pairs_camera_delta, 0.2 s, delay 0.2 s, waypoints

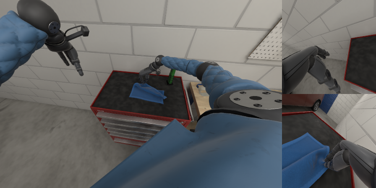R 21 -100 782, -3 67 74, -99 -14 9, 0, tips 16 36 124, 24 50 125, 6 52 126, -13 48 121. L -294 -126 438, 0 67 74, 59 60 -54, 96, tips 17 13 122, 29 -106 123, 6 -107 125, -18 -107 121. Camera 557, 0 -67 -74

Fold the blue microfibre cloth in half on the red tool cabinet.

R: position x=-21 y=+0 z=-55 rotation rx=-0.1 ry=+0.0 rz=+0.0 thumb thumb_x=+2 thumb_y=+20 thumb_z=-7 index index_x=-1 index_y=-9 index_z=-3 middle middle_x=+0 middle_y=-7 middle_z=-3 ring ring_x=+1 ring_y=+0 ring_z=+0 | L: position x=+0 y=+1 z=-1 rotation rx=+0.1 ry=+0.0 rz=+0.0
